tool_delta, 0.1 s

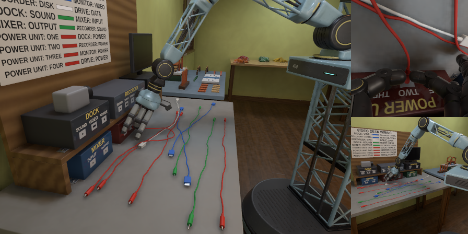R -158 387 885, -39 91 -12, -11 -18 -98, 4, tips 0 -18 158, 30 95 177, 0 9 162, -30 94 177. Camera 421, 1 35 94, 100 -2 0

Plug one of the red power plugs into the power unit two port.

R499499499500500500501t500499500i500499500m500501500r500500500
